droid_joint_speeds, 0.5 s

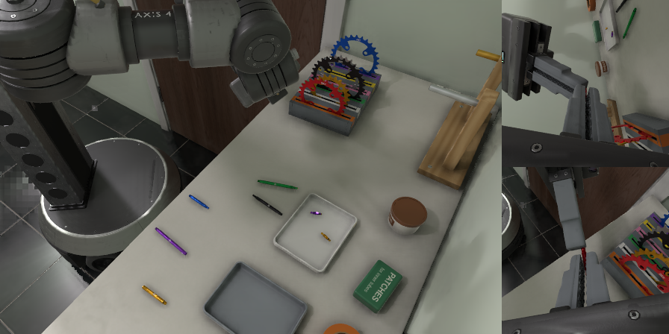R joints 73 51 -78 69 -67 34 170, 584 -332 140, 6 72 -69, 85 32 42, 5. L joints 49 -10 -78 62 -1 -7 115, 569 -301 132, 42 -89 -17, 26 30 -92, 3. Torso joints 762. Camera 527 -906 594, 3 63 -78, 100 -8 -3

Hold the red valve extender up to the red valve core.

[0.00, 0.00, 0.00, 0.00, 0.00, 0.00, 0.00, 1.00, 0.39, -0.01, -0.84, -0.08, 0.51, 0.00, -1.45, 1.00, -0.001]
